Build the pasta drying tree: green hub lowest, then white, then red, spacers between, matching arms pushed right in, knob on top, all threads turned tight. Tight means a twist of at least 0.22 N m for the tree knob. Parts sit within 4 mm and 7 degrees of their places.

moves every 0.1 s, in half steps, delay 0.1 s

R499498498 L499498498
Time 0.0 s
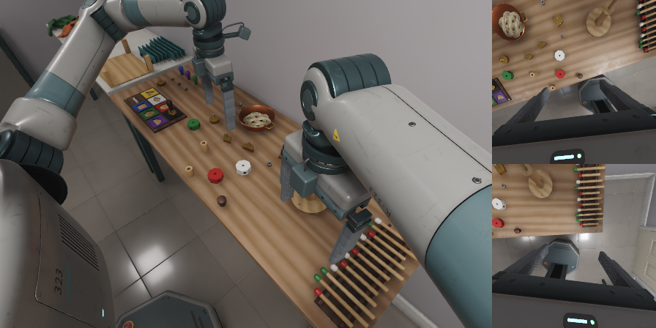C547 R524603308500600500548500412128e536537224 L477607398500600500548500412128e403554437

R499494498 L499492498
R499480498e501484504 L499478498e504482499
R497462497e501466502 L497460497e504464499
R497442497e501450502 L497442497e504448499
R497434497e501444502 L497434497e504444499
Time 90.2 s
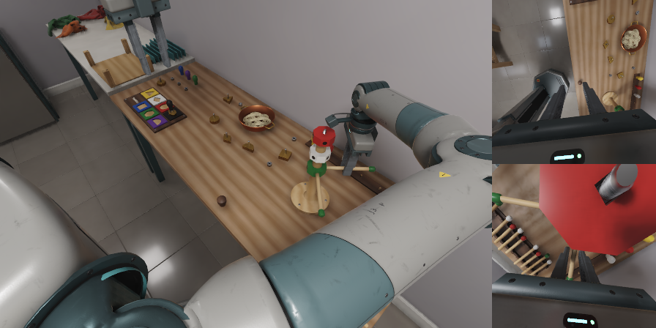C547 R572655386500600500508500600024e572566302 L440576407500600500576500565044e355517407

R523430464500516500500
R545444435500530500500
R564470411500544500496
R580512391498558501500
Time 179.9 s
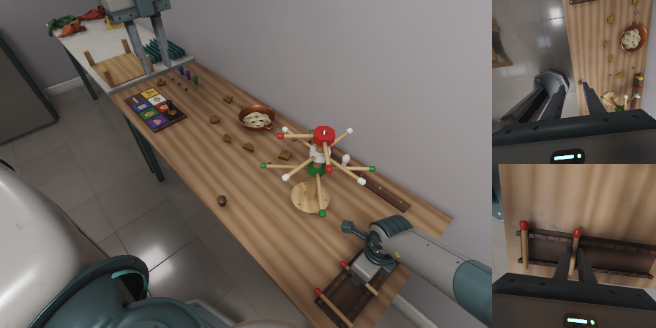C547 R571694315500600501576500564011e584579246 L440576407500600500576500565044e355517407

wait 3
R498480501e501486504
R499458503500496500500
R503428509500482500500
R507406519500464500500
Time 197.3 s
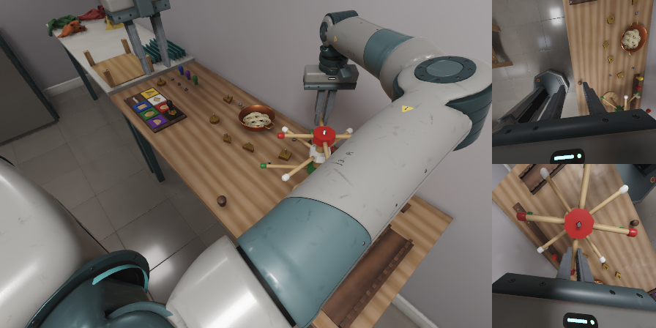C547 R551624405500600501400500507011e559548318 L440576407500600500576500565044e355517407

hold
hold
R498500490
R499498496496500499513
hold
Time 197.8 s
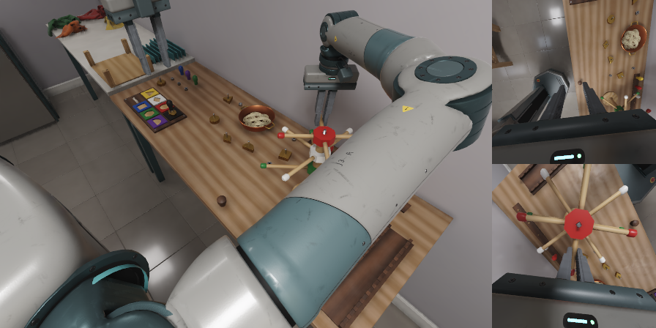C547 R551624404500600500400500507024e559548319 L440576407500600500576500565044e355517407

hold
hold
R501498502
R500482500
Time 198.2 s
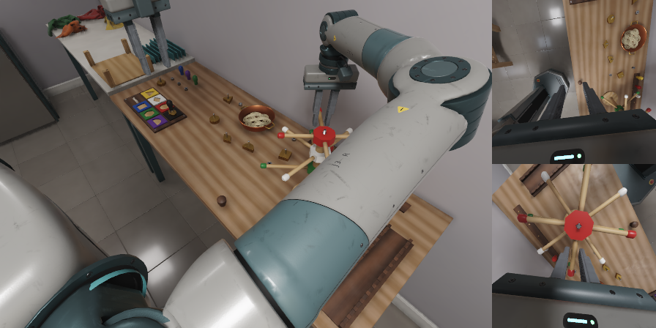C547 R551624404500600499400500507024e558549320 L440576407500600500576500565044e355517407

R497460497
R479438495500496500500
R453430494500492500506
R416448492500484500500
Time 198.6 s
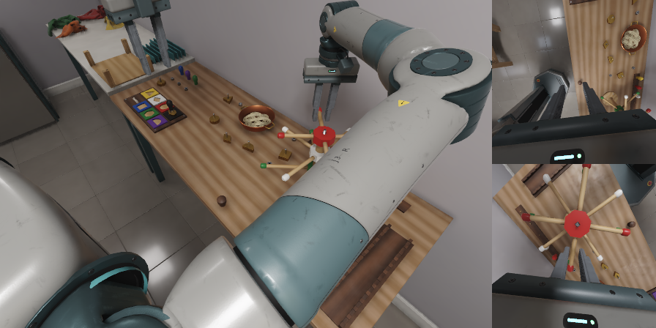C547 R548616404500600499400500506030e557545320 L440576407500600500576500565044e355517407

R385478488500476500513
R363522486500470500500
R354556485501468502508e477514530
R354582478501470502500
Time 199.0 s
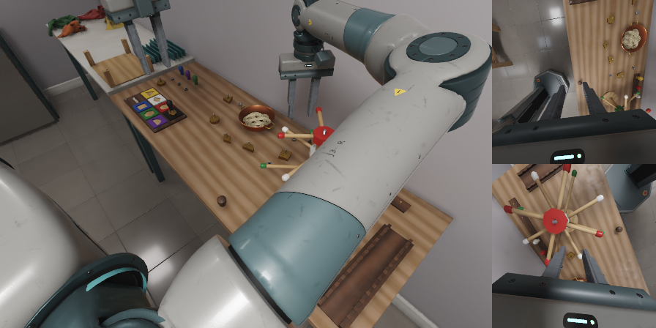C547 R525619403501600499401501489051e554543322 L440576407500600500576500565044e355517407

R358598472501474502504
R364606466501478502500
R369612460501482502500
R374616456501486502500
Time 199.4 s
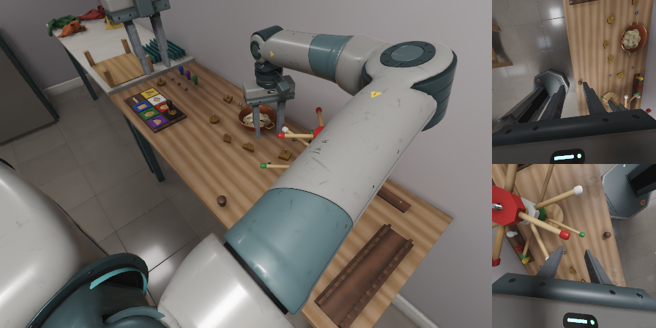C547 R506633399501600500403501478055e550549328 L440576407500600500576500565044e355517407

R377618453501488502500
R381620452501490502500
R382622451501492502500
R389628451500494500500e446574549
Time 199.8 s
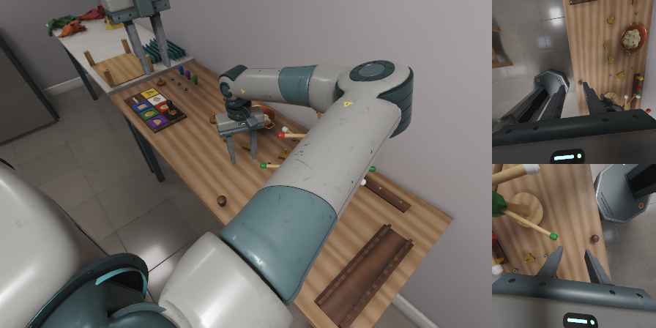C547 R487653391501600500404501472055e544559335 L440576407500600500576500565044e355517407

R396632454501494502500e443580548
R414632461
R434624471501496502500
R458600479
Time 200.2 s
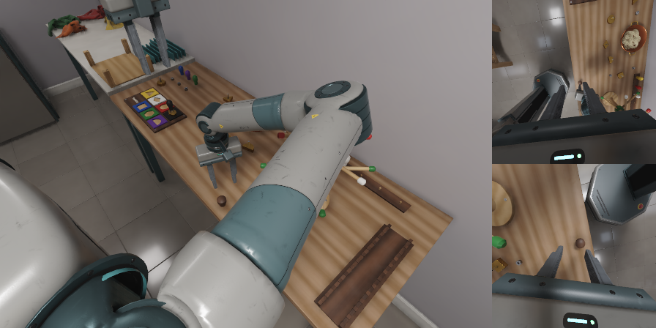C547 R471677385500600499405500469055e535572342 L440576407500600500576500565044e355517407

R481574488
R494542494
hold
hold
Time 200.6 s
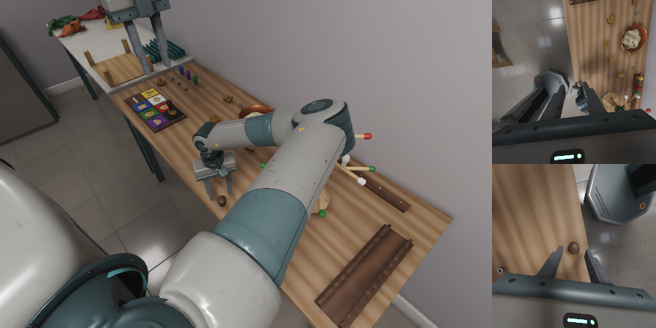C547 R469684384500600500405500469055e533579343 L440576407500600500576500565044e355517407

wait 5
R500498500
hold
hold
hold
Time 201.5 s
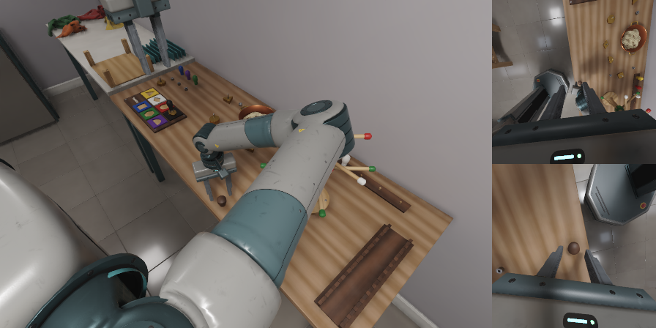C547 R469685384500600500405500469055e533579343 L440576407500600500576500565044e355517407

hold
R501512497
R502524495
R502540495
R501546497
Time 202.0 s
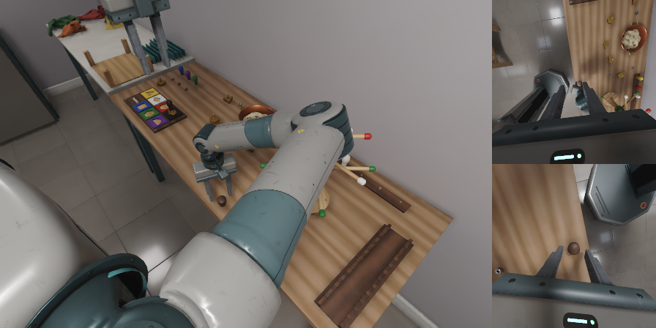C547 R469687384500600500405500469055e532581343 L440576407500600500576500565044e355517407

R501544497
R499534498
R501520497
hold
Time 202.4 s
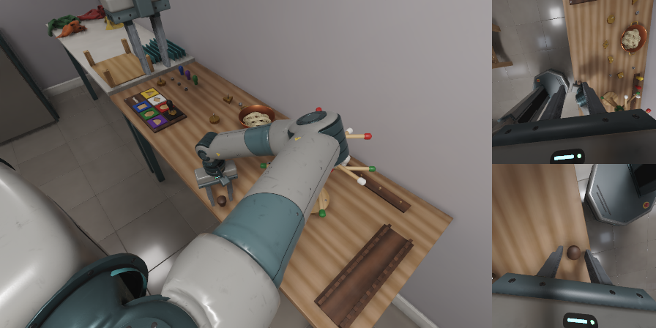C547 R469694384500600500405500469055e531586343 L440576407500600500576500565044e355517407

hold
R501500497500500500460
R501498497500500500460
R499498498500500500460
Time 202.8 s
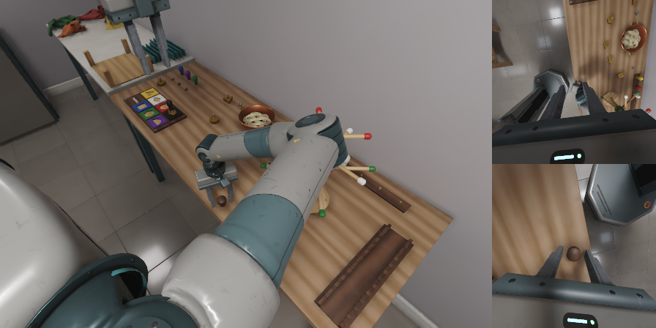C547 R469695384500600500405500469039e531586343 L440576407500600500576500565044e355517407

R499498498500500500490
R499498498502500499490
R501498497502500499490
hold
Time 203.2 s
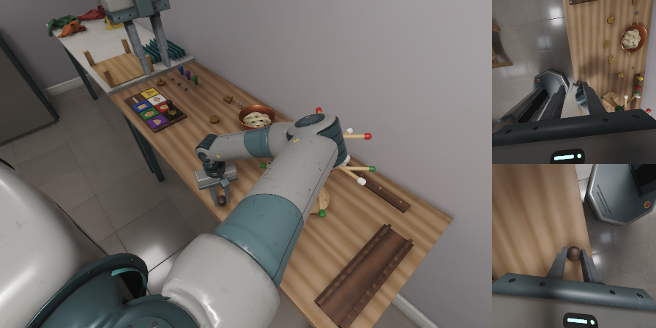C547 R469695384500600500405500469033e531586343 L440576407500600500576500565044e355517407

hold
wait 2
R501478497500498500500
R503456497500494500500
R516418496500480500500
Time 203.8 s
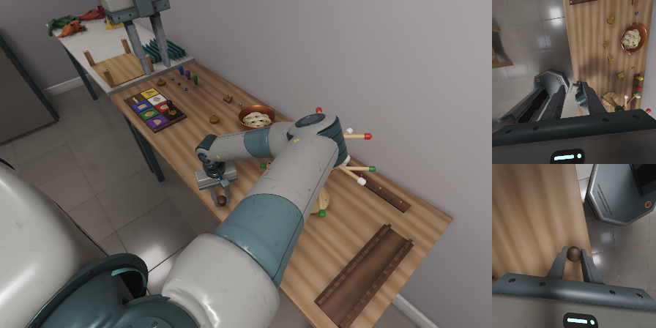C547 R469693384500600500405500468033e532584343 L440576407500600500576500565044e355517407

R530388495498460501500e534418488
R547362494498436501500e551392475
R561346491498416501500
R572342489500402500500
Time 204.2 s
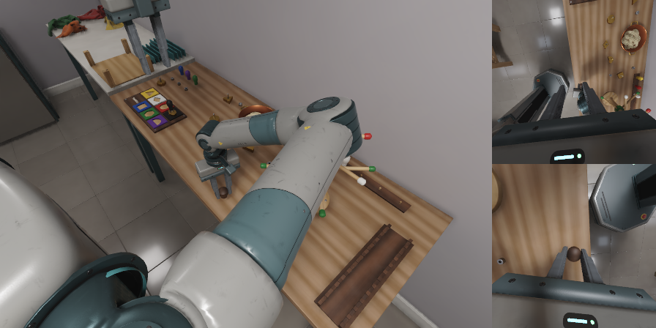C547 R476673384500600500419500441033e539569340 L440576407500600500576500565044e355517407

R579340491500396500500
R586342490498392501500
R588344492498390501500
R593346492498390501500e555420429
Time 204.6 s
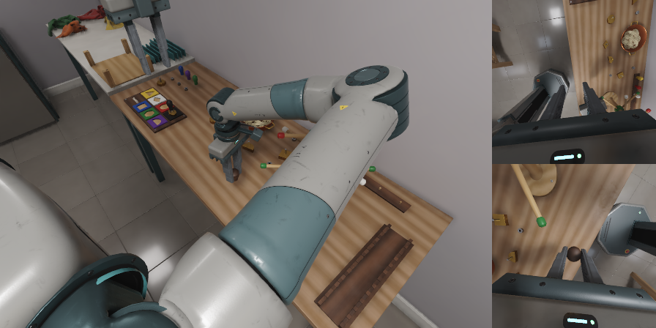C547 R487650383500600500458500409033e550553329 L440576407500600500576500565044e355517407

R597348493500390500500
R600350494499390498500
R604354494499390498500
R610362499499390498500
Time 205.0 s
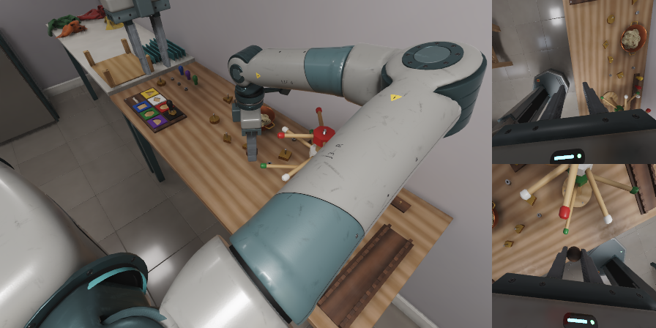C547 R503626382500600500518500402033e558542317 L440576407500600500576500565044e355517407

R616372503500390500500
R624392507500390500500e529482449
R629412509499392498500e524492460
R637444514499392498500e520506472
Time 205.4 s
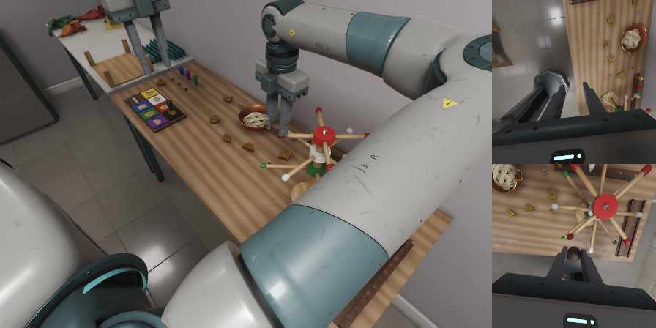C547 R521606383499600500571501430033e564538308 L440576407500600500576500565044e355517407

R641472519499396498500e517522483
R628510520499410498500e516536492
R603540516501428497500e515544499
R567556510501452497500e511540500
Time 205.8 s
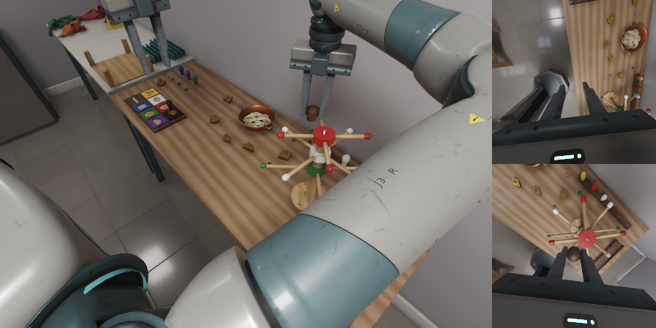C547 R543602387499600499597501477033e567542305 L440576407500600500576500565044e355517407

R536556504
R513538502
R502520499
R499508498
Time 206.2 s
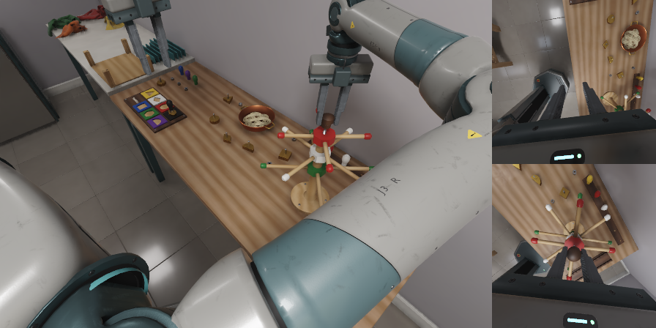C547 R550611388500600500600500492033e568546305 L440576407500600500576500565044e355517407

hold
hold
hold
hold
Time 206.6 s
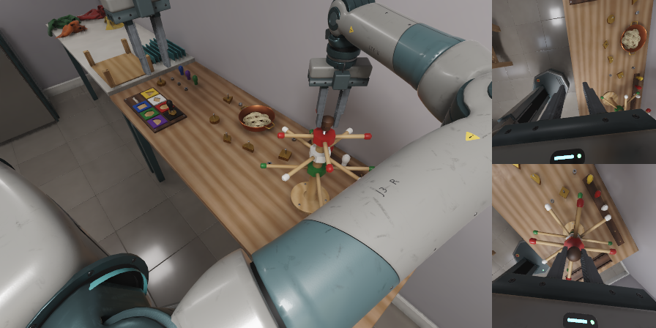C547 R550611388500600500600500492033e568546304 L440576407500600500576500565044e355517407

R497500499
R497504499
R497508497
R499510496
R499510496
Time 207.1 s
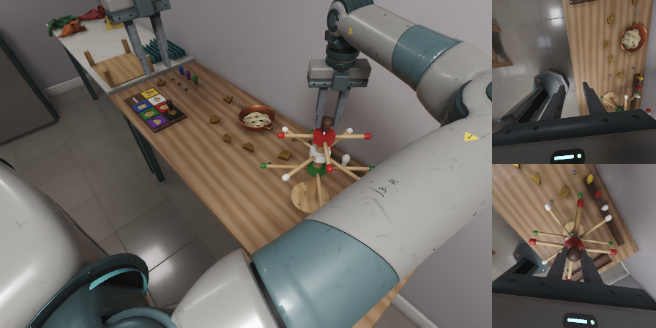C547 R549613388500600500600500492033e568547305 L440576407500600500576500565044e355517407

R499508498
R499506498
hold
R499502498
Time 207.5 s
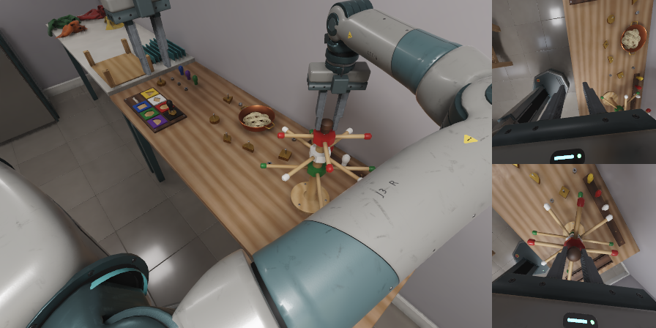C547 R549614388500600500600500492033e568548305 L440576407500600500576500565044e355517407

hold
hold
R499502498500546500500
R499502498500594500500
R499502498500632500500
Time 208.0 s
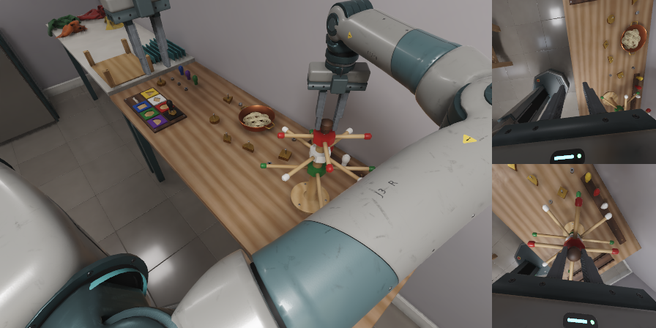C547 R550614388500600500594500465033e568548305 L440576407500600500576500565044e355517407

R499502498500648500500e495490504
R499502498502652499500
R499502498502654499500
R499502498500656500500e494484502
